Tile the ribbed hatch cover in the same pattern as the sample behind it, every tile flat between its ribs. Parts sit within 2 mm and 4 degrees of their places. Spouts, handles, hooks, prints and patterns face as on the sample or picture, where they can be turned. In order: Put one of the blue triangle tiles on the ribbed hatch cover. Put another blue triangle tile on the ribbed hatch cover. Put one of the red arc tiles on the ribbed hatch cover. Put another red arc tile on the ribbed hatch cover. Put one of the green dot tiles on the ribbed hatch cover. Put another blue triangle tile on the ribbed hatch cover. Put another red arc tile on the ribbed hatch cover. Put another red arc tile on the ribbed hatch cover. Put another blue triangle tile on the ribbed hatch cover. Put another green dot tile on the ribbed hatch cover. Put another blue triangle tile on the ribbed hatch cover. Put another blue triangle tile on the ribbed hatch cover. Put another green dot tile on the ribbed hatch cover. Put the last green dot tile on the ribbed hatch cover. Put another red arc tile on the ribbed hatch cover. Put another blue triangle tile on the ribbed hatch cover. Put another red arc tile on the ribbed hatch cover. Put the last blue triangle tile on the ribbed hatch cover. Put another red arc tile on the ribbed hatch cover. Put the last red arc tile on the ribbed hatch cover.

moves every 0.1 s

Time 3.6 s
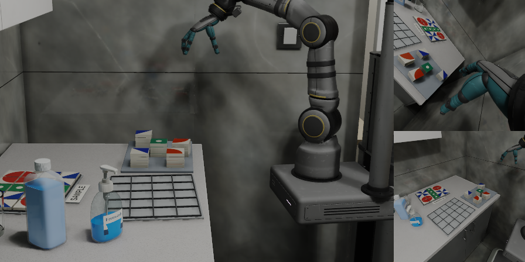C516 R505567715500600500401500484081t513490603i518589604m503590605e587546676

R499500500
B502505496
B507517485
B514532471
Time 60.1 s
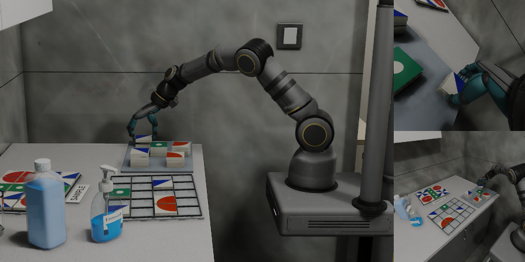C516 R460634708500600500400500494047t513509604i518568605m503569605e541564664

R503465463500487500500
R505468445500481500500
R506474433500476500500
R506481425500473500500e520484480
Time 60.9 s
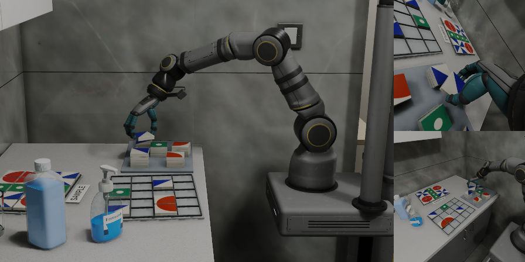C516 R463622669500600501414500449047t513509604i518568605m503569605e552555654

R507499420500472500500
R507500420499472499500
R507500421499472499500
R506500421499472499500
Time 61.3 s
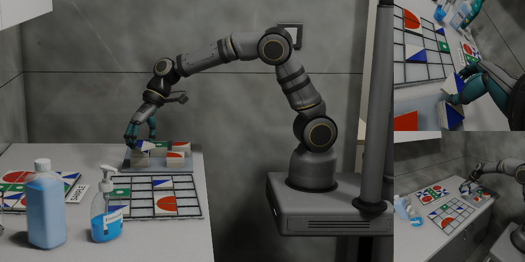C516 R465622645500600500432500427047t513509604i518568605m503569605e554554651

R506500421499472500500
R506500420500472500500
R507501421500472500500
R507503420500472500500e485512479
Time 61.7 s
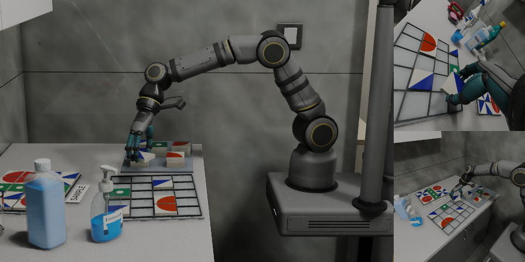C516 R467623621500600501456501410047t513509604i518568605m503569605e551555647

R507508420499472500500e481515477
R507513421499472500500e478520474
R506518421499472500500
R507522422499472500500
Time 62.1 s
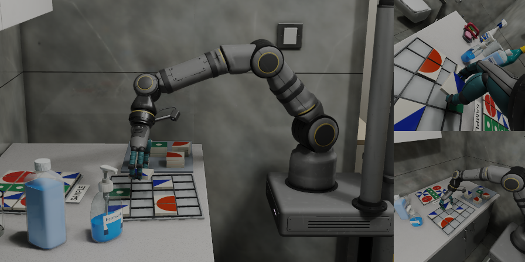C516 R468626598500600500483501401047t513509604i518568605m503569605e545560639

R506524425499473500500
R506524436499477500500
R505522453500483500500
R503517471
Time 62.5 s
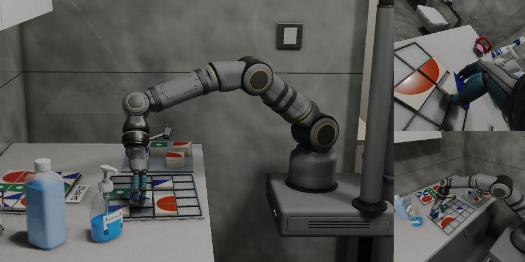C516 R470634579501600501507500400047t513509604i518568605m503569605e538570632

R502511485500495500500
hold
R500502498499499501500
R500500500
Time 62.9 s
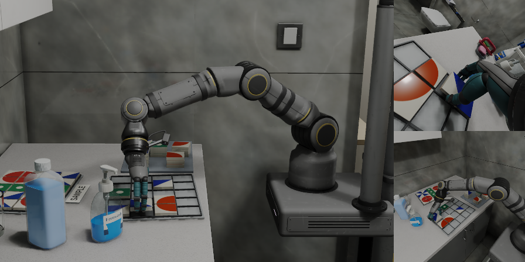C516 R470636576500600500510500400047t513509604i518568605m503569605e536573630

hold
hold
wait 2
Rt502512499
R500499502
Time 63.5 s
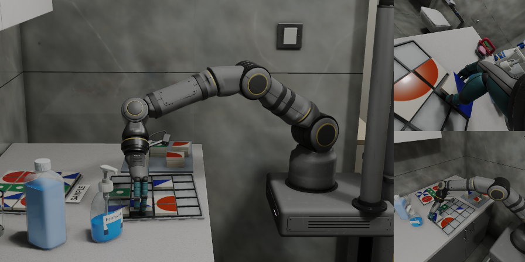C516 R470636576500600500510500400047t513509605i518568605m503569605e536573630

hold
R500498502
hold
hold
R500499501
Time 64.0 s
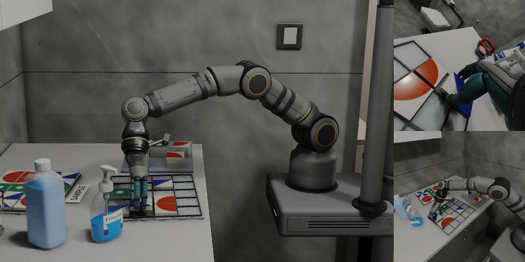C516 R470636576500600500510500400047t514509605i518568605m503568605e536573630

hold
R500500501t499512499m501496500
R501505501500499499500
R502509502
R502511502
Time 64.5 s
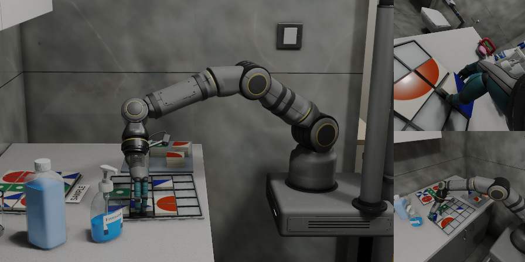C516 R471637576500600500510500401047t513509605i518568605m504569605e536573630

R501510501500499500500
hold
R500503501
hold
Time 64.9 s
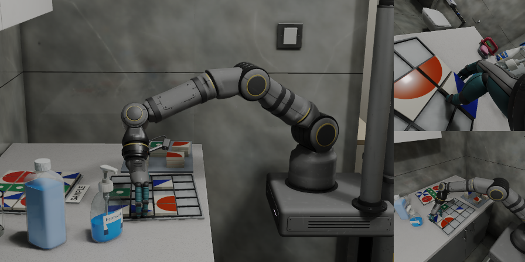C516 R471639576500600500511500401047t513509604i518568605m504569605e535574630

hold
Rt501509499i499494499
Rt500503500i500498500m500499500
Rt500499500i500501500m500501500
Rt500499500i500502500m500502500
Rt500498500i500502500m500502500
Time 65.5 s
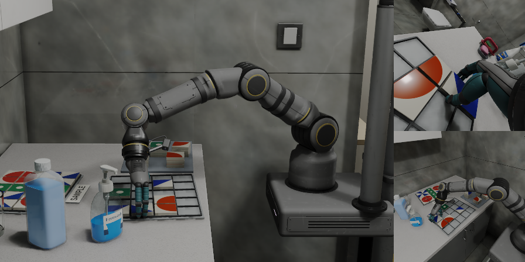C516 R471639576500600500511500401050t513508604i518570605m504570605e535574630

Rt500498500i500502500m500503500
Rt500495500i500506500m500505500
Rt500496500i500505500
Ri500503500
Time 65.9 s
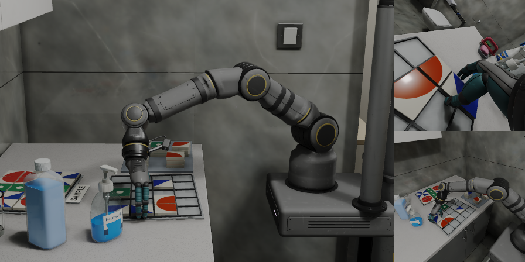C516 R471639576500600500511500401060t513503605i518575605m504575605e535574630

hold
R500497501
R500486502
R501474505m499500500
R502466514500501500500
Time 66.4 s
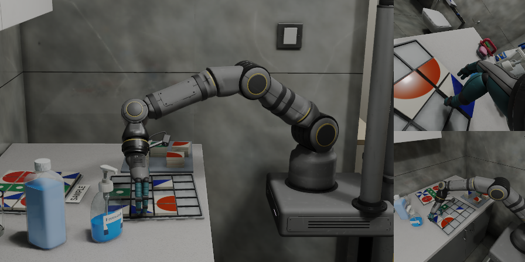C516 R471635577500600500511500401060t513503605i518575605m504575605e536573630

R505466526500502500500
R507471543500503500500
R510477558500503500500
R512484569500504500500
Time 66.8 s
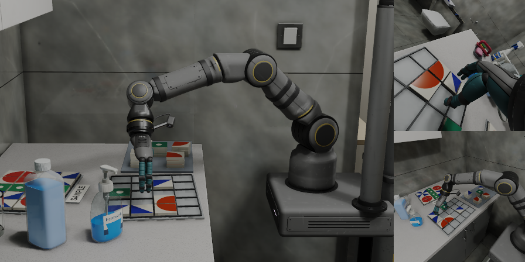C516 R473627589500600500508500400060t513503605i518575605m503575605e540566635

R513490574500504500500
R514494576500504499500e522477524
R514497577500504499500e520481522
R514498577500505499500e518485520
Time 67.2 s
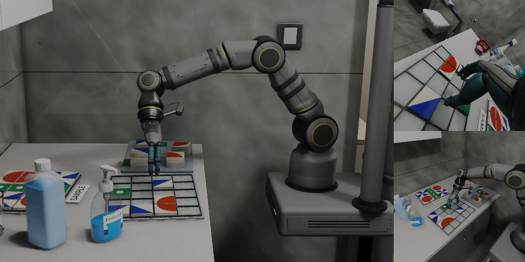C516 R477625611500600500504500400060t513503605i518575605m503575605e547558643

R514499578500505500500
R514500578501505500500
R514500577501504500500
R514500577501504499500
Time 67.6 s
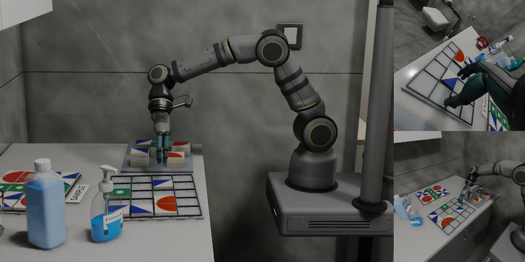C516 R481625634499600500499500400060t513503605i518575605m503575605e552555650

R514500577500504499500
R514500577500505499500
R514500577500505500500
R514502577500505500500
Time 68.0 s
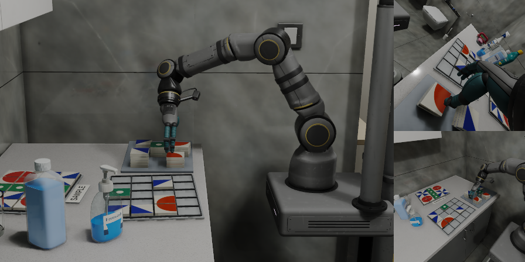C516 R485625657500600500494500400060t513503605i518575605m503575605e552554656

R514504577500505500500
R513507574500504500500
R512508570501504500500
R510509555
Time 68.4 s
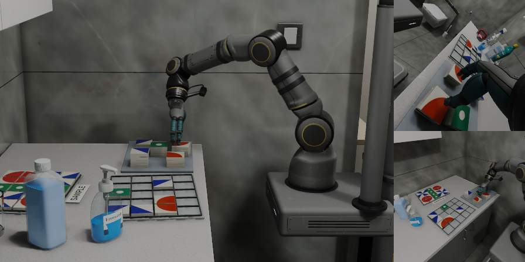C516 R488627677500600499490499400060t513503605i518575605m503575605e550557662

R507508539501502500500
R504506522
hold
hold
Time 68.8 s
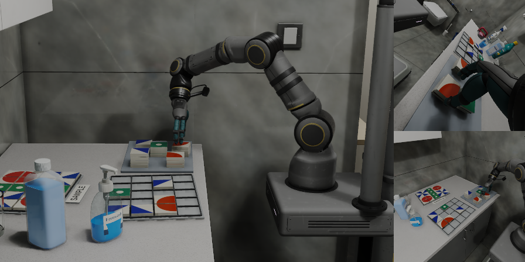C516 R490629687500600500488500401060t513503605i518575605m503575605e548559666

hold
R500500500
hold
hold
hold
R500500499
R499500499
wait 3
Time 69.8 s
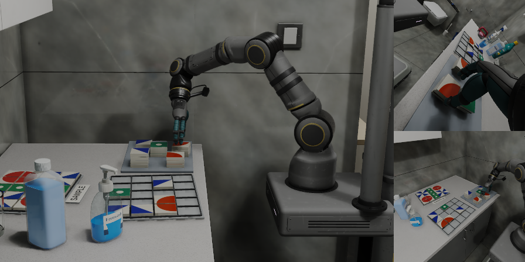C516 R490629686500600500488500401060t513503605i518575605m503575605e548559666

R500500500
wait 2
R500507500
R500513500
R500516500
R500513500
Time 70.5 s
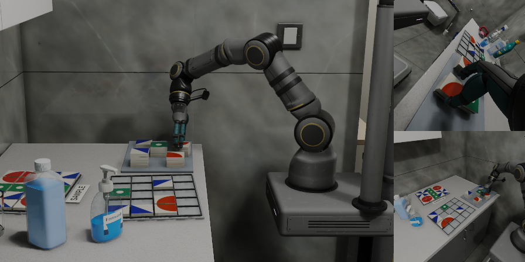C516 R490632686500600500488500401060t513503605i518575605m503575605e547559666

R500508500
hold
hold
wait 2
Rt500505500i500495500m500495500
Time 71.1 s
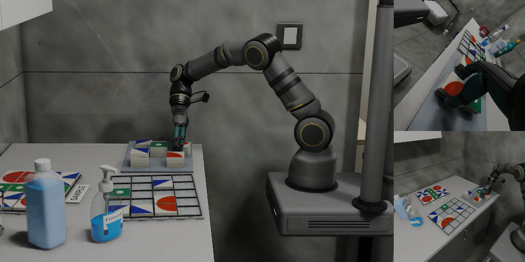C516 R490634686500600500488500401060t513503605i518575605m503575605e547560666

hold
Rt500505500i500495500m500495500
Rt500504500i500495500m500495500
Rt500504500
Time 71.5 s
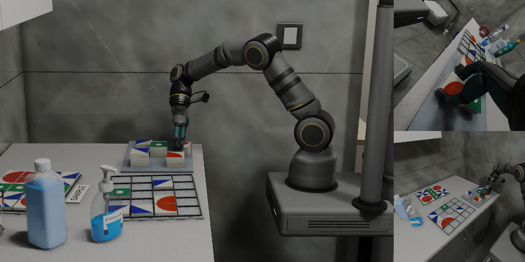C516 R490634686500600500488500401050t513508605i518570605m503570605e547560666

Rt500501500i500499500m501500500
Rt500506500i500497500m500499500
Rt500511499i500495499m500498499
R500495500t501511499i500494499m500497499
R500486499t501512499i499492499m500495499
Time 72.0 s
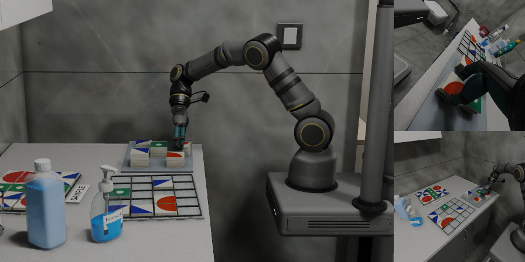C516 R490634686500600500488500401047t513509604i518569605m503569605e547560666

R500479495
R501476488500499500500
R502479475i500492500e511490485
R503484459500497499500e515487480
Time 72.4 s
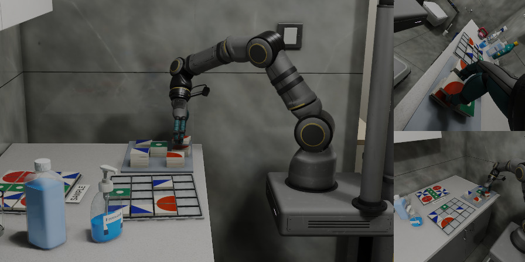C516 R490627684500600500489500401046t513509605i517568605m503569605e550558665

R503490445500497499500
R504494434499496499500
R505497427499496500500
R506499424499495500500
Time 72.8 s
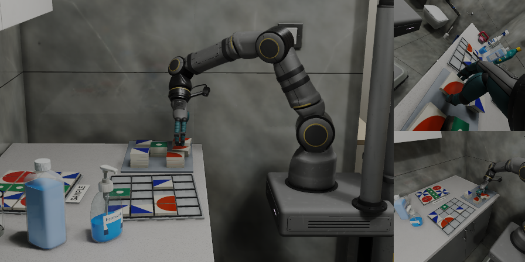C516 R491625666500600500492500400046t513509605i518568605m503569605e555553658

R506500423500495500500
R506500423500495500500
R506500423500496500500
R506499423499496500500
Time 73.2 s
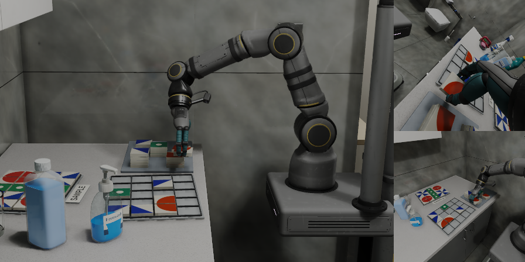C516 R493625643500600501497501400046t513509605i518568605m503569605e562550653

R506499423499496500500
R505499423499496500500
R505501423500496500500
R506504423500495500500
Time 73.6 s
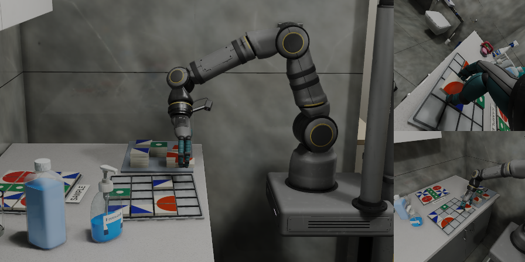C516 R495625623500600500501500400046t513509605i518568605m503569605e564550649

R506509423500495500500
R506513423499495500500
R506517424499496500500
R505519427499496500500
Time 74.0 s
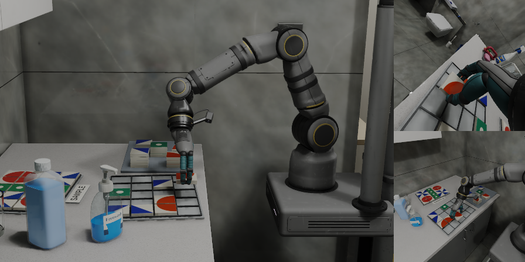C516 R496628600501600501506501400046t513509605i518568605m503569605e560551644

R505520438
R503519454499498501500
R502515471
R501509485499499501500
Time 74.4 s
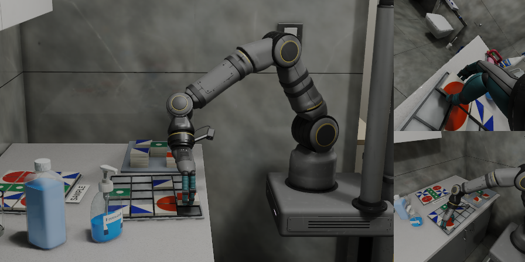C516 R498634580500600500509500400046t513509605i518568605m503569605e555555638

hold
hold
hold
hold
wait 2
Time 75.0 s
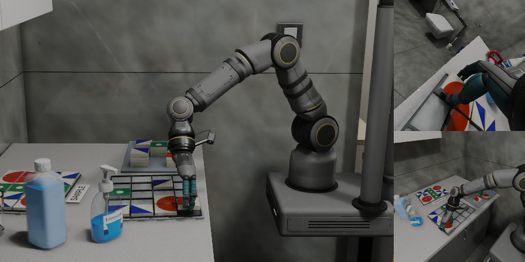C516 R498636579500600500510500400046t513509605i518568605m503569605e554555638

R500500502
hold
R499499502
R499499502
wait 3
R501505501
R501509502
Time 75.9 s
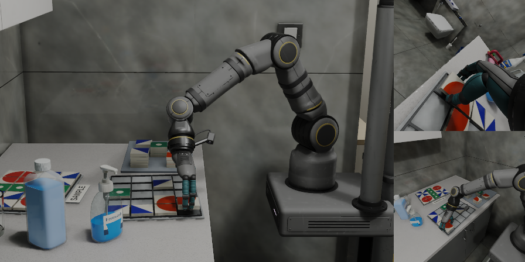C516 R498636579500600500510500400046t513509605i518568605m503569605e554555638

R501512502
R500510502
R500507501
R500503501
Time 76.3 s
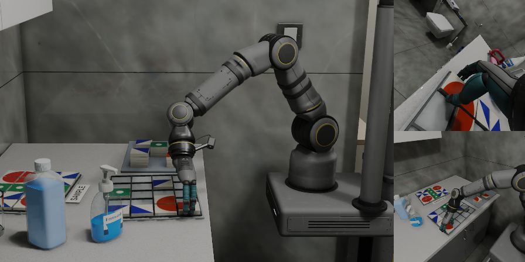C516 R498639579500600500510500400046t513509605i518568605m503569605e553556638

hold
hold
Rt500506500i500496500m500498500
Rt501500500i500499500m500499500
Rt500499500i500501500m500501500
